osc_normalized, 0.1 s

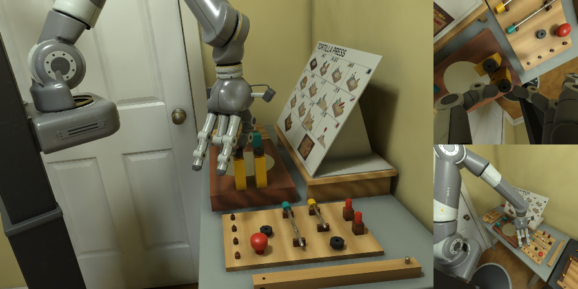R 344 -328 150, 0 0 -100, -93 -37 0, 26, tips 0 -26 157, 30 119 162, 0 23 160, -30 121 160. Base. Camera -100 -926 461, 51 78 -36, 81 -58 -11

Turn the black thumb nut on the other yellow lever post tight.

[0.005, -0.005, 0.002, -0.001, 0.000, 0.333, 0.67, 0.000, 0.000, 0.000, 0.000, -0.007, 0.009, 0.000, 0.000, 0.000, 0.000, 0.000, 0.000, 0.000, 0.000, 0.000]
